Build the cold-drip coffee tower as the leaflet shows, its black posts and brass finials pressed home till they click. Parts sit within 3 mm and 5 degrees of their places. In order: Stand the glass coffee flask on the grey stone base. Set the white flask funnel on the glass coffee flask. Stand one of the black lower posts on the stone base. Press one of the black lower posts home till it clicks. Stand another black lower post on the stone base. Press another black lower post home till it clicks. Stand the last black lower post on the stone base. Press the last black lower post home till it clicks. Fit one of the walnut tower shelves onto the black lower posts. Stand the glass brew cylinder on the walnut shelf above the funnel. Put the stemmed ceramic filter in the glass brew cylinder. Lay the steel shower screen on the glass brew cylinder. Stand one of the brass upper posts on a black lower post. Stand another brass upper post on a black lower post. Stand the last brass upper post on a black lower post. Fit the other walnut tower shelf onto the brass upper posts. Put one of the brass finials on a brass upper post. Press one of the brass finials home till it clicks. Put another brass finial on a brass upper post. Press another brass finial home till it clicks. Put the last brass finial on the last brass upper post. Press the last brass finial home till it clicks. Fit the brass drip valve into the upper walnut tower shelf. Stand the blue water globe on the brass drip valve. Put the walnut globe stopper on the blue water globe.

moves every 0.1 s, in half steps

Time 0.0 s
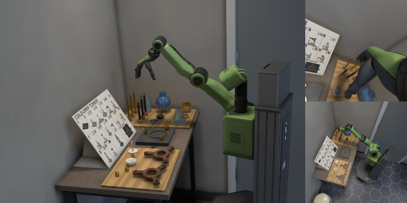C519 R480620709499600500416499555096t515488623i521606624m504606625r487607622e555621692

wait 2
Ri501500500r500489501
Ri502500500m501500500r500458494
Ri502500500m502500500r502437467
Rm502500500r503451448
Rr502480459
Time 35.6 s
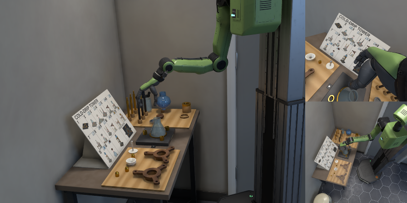C519 R482640654497599490400498508058t515510624i524584625m506583626r490540566e579599683

R475460462515474498500
R480466468513478497500
R484474475509484498500
R490482483504490499500
R494490490502494501500
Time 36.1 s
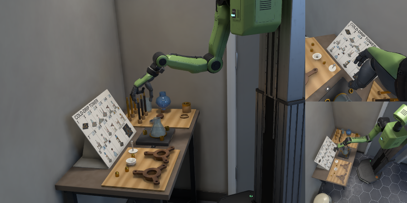C519 R478633648500600498400500491058t515510624i524584625m506583626r490540566e571598675

R497496495
R501500498
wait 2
R500502500
R500510500e498510499
R500522500e498522499
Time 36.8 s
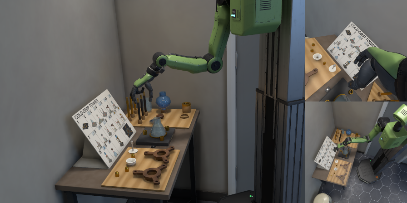C519 R478633647499600498400499491058t515510624i524584625m506583626r490540566e570599675

R500532500e498534499
R500540500e498540499
R500548500e500542500
R500550500e500542500
R501546498e501542498
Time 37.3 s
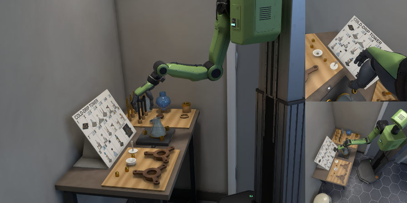C519 R478645648499600498400499491058t515510624i524584625m506583626r490540566e571610675

R501542498e500542500
R500542500e500542500
R500542500e500542500
R500542500e500542500
R500542500e500542500
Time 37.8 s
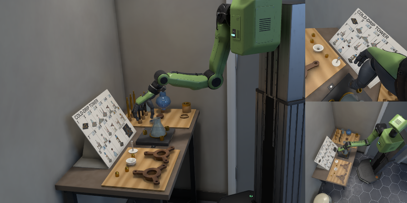C519 R478657647499600498400499491058t515510624i524584625m506583626r490540566e571622675

R500540500e500540500
R500538500e498540499
R500538500e498540499
R500540500e500540500
R500540500e500540500
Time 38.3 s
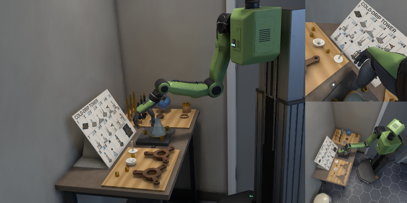C519 R477668647499600498400499491058t515510624i524584625m506583626r490540566e571633675

R500540500e500540500
R500540500e498540499
R500540500e498540499
R500538500e498540499
R501530498e498540499
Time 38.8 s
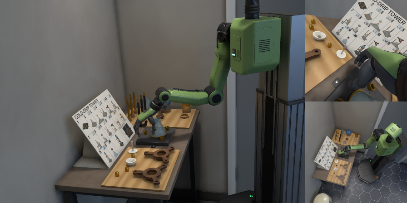C519 R478680647499600498400499491058t515510624i524584625m506583626r490540566e571644675

R501520498e496532499
hold
hold
hold
hold
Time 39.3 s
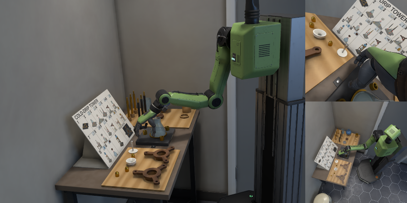C519 R478682647499600498400499491058t515510624i524584625m506583626r490540566e570648675

R504496485502492499500t500498500i499502500m500502500
R508488463502484499500
R510480440502478501500
R509476426500474500500
R498476413500470500500
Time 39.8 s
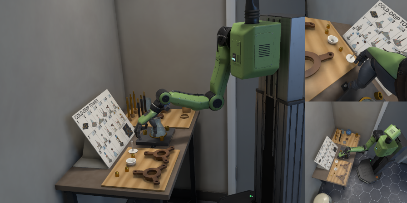C519 R479678636500600499403500475062t515508624i523585625m506585626r490540566e570648666

R487480403500468500500
R470486403500472500500
R456494408500476500500
R447500413500480500500
R447502420500484500500
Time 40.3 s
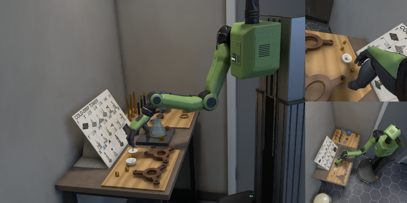C519 R470675611500600500413500452062t515508624i523585625m506585626r490540566e557640649

R453502429498488499500
R460502442499492502500
R470502457499494502500
R481502472500496500500
R492502485
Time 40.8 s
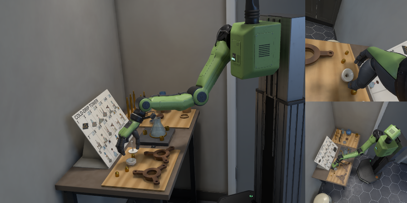C519 R460676597501600500417501444062t515508624i523585625m506585626r490540566e545630641

hold
R500500500499500502500
R500500500
hold
R500504500
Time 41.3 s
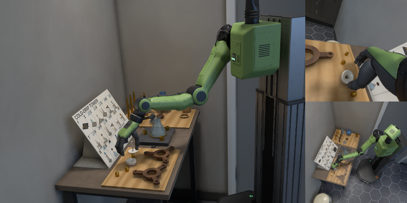C519 R460676596500600500417500444062t515508624i523585625m506585626r490540566e545630641

R500518500
R500534500
R500544500500502500500
R500546500
R500538500500502500500
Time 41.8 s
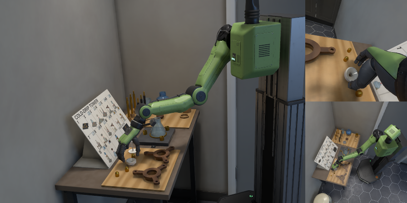C519 R460685596500600500417500445062t515508624i523585625m506585626r490540566e545630641

R500524500
R500512500
hold
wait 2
Rt500505500i500495500m500495500
hold
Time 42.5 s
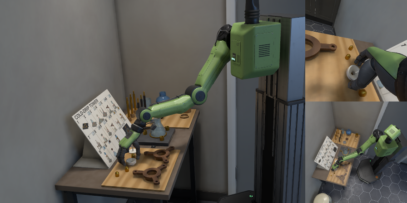C519 R460688596500600500416500445060t515509624i523584625m506584626r490540566e544629641

Rt500505500i500495500m500495500
Rt500504500i500495500m500494500
Rt500504500i500495500m500494500
Rt500504500i500495500m500494500
Rt500504500i500495500m500494500
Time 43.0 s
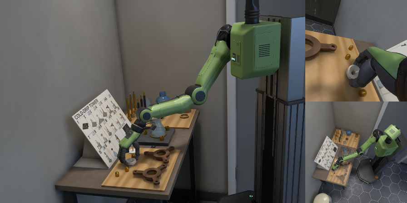C519 R460688596500600500416500445044t515516624i523576625m506575626r490540566e544629641

Rt500499500i500495500m500499500
Rt500502500i500499500m500498499
Rt500507499i500499499m500497498r500500499
Rt501511498i500498499m500496498r500500497
Rt501510499m500496499
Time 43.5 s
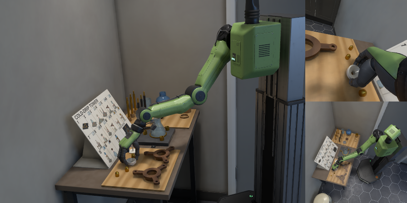C519 R460688596500600500416500445042t515517624i524574625m506573625r490540564e544629641

R500492500i500496500m500495499r500500497
R500478500t500508499r500500497
R501470498500498500500i499495499
R501472498r500500497
R500482500
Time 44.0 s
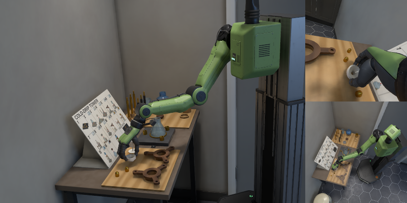C519 R460683596500600500417500445041t515517624i523574625m507573625r490541560e545630641

R500492500t500509499r500501497
hold
hold
R505488514500502500500r500501498
R510476532500504500500
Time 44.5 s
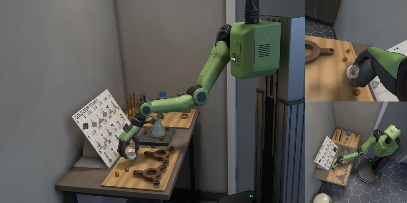C519 R460680598500600500416500446041t515517624i523573625m507573625r490542556e546631641

R518466548502506499500
R523460562502510499500
R528458574501514498500
R532458581501518498500
R533458585500520500500
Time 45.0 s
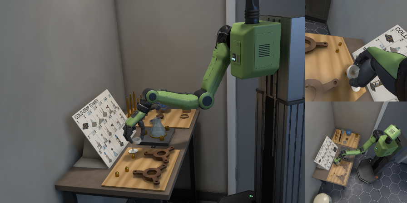C519 R468669616500600501410501457041t515517624i523573625m507573625r490542556e554639650

R534460588500522500500
R537464586501524498500
R539466587501526498500
R539466587501528498500
R541466587501530498500
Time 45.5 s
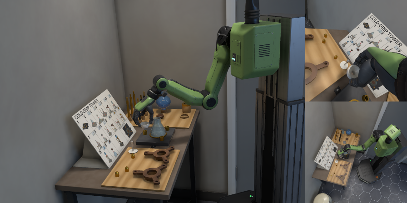C519 R478659640500600501402501480041t515517624i523573625m507573625r490542556e562645666

R541470586501532498500
R541474586500534500500
R540482581500534500500
R537490572500532500500
R530500560500526500500
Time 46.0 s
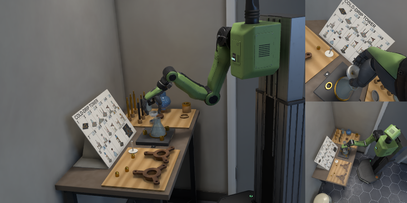C519 R489654661500600500401500510041t515517624i523573625m507573625r490542556e568646685

R523508547500522500500
R516510533500516500500
R509510521500510500500
R504506509
hold
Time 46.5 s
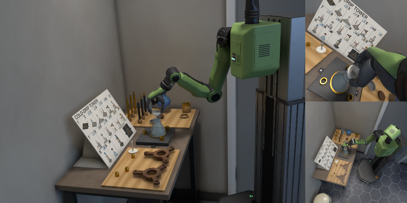C519 R493656667500600500402500521041t515517624i523573625m507573625r490542556e573645694

hold
R499510502
R499520502
R501524502500498500500
R500524500500496500500
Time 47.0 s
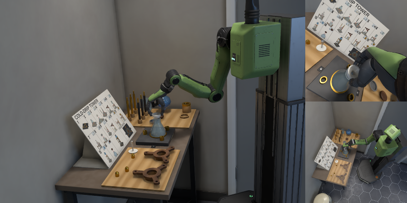C519 R493661668500600500402500520041t515517624i523573625m507573625r490542556e575646695

R501522498
R500518500500498500500
R499514502
Rt501510499i500497500m500497500r500501500
hold
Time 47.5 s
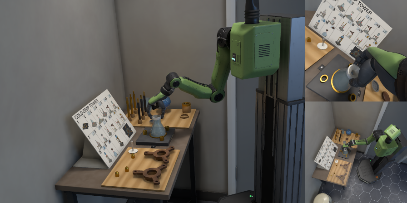C519 R492664668500600500402500518041t515517624i524574625m507573626r490543556e577646695

hold
Rt501507499
R500500500t500502500i500499500m500499500
Rt500499500i500501500m500501500
Rt500498500i500502500m500502500
Rt500497500i500503500m500503500
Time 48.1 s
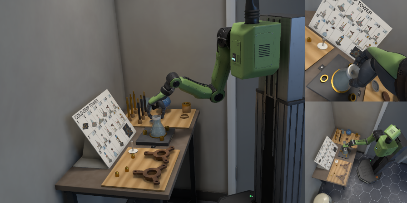C519 R493664668500600500402500518045t515516624i524576625m507575626r490543556e577646695

Rt500496500i500504500m500504500
Rt500492500i500508500m500511499r500498504
Rt500494500i500507500m500509499r500497506
Ri500505500r500497507
Rr500499506
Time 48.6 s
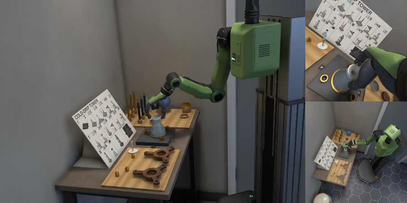C519 R493664668500600500402500518062t515508624i524585625m507585625r490540563e577646695

hold
hold
R500496500r500500501
R500486500
R500476500500502500500
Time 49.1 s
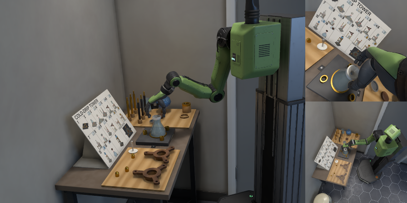C519 R493662668500600500402500519063t515508624i524585625m507585625r490540566e576646695

R500474500500504500500
R500480500
R501490498
hold
hold
hold
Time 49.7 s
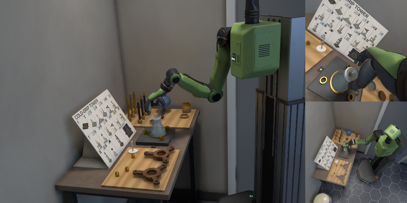C519 R493658668500600500402500520063t515508624i524585625m507585625r490540566e574645694

R493492511500508500500t500508500i500492500m500492500
R488484522500516500500t500512500i500488500m500488500
R481478532500522500500t500512500i500488500m500488500
R476476543501528498500t500510500i500495500m500495500
R472474550500532500500t500503500i500495500m500495500
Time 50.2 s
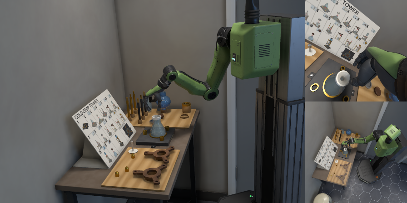C519 R489654674500600500407500536037t515521625i524572625m507573625r490540566e567642698

R467476555500534500500t500503500
R466476559502536501500t501503499
R465478563502536501500t501514497i499493498m499494498r500501498
R464480565502536501500t500501500i499500500m499500500r500500501
R464480565502534501500i500502501m500501501r500500501
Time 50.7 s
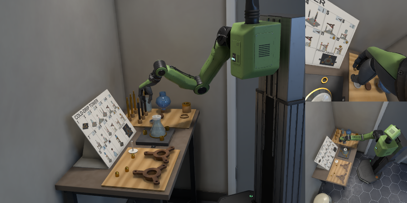C519 R479648690500600500424500565021t516530623i523566624m506567624r490540565e556635705

R465482569502534501500i501503501
R464484573502536501500
R465486576502536501500
R468490574502532501500
R474496566502528501500
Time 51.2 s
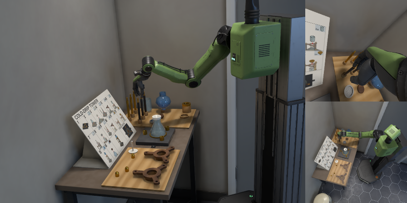C519 R469644710500600501449500586029t515525624i524569626m506569626r490540566e546626710

R481500555500524500500
R487504540499518502500
R491506525499512502500
R497504512
R501500504
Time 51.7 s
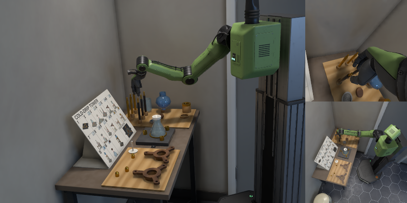C519 R465645719500600500462500593030t515525624i524569626m506569626r490540566e543622711

hold
hold
R500516500500498500500
R500536500500496500500
R502554499500494500500
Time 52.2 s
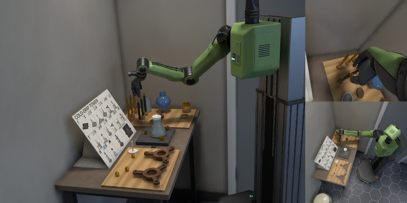C519 R465649720500600500461500592030t515525624i524569626m506569626r490540566e545624712

R502564499500490500500
R500570500500488500500
R500570500500486500500
R501562498500486500500
R501550498499488502500
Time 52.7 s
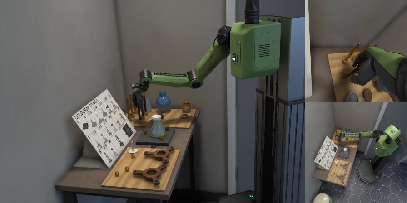C519 R466667720501600500451500587030t515525624i524569626m506569626r490540566e551629711

R501538498499490502500
R500524500500494500500
R500512500500496500500
hold
hold
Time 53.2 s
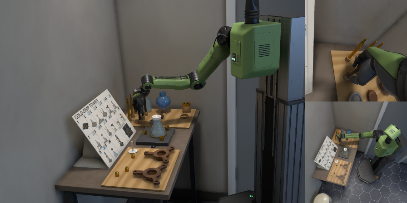C519 R466673719500600500446500584030t515525624i524569626m506569626r490540566e553630710

hold
Rt500508501i498496500m498496501
hold
Rt501510500i498496500m498496501
Rt502513498i499496500m499495500
Ri499496500m499494499
